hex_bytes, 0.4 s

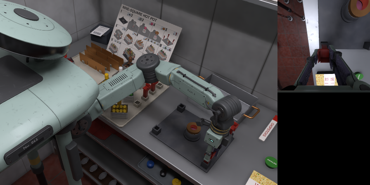R 305 848 616, 0 100 0, 66 0 75, 29. Base. Camera 945, 3 66 75, 100 -4 0

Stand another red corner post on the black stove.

8007FD868800800800D34800800800
